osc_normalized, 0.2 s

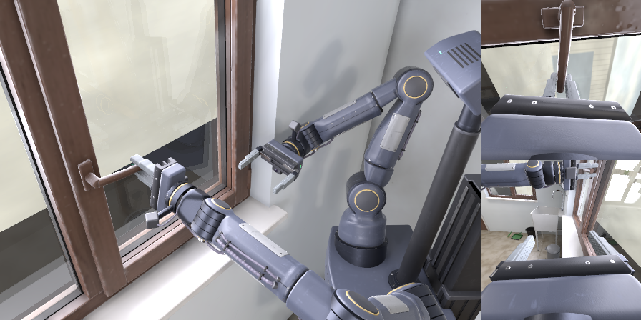R 385 -135 1213, 70 71 -8, 71 -68 15, 110. L 669 -12 1353, 75 -65 13, -20 -3 98, 17. Camera 474 719 1921, -3 -79 -61, -100 4 1

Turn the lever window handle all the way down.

[-0.003, 0.001, 0.001, 0.000, 0.000, 0.000, -1.00, 0.022, 0.026, -0.080, 0.162, -0.153, -0.005, 0.99]
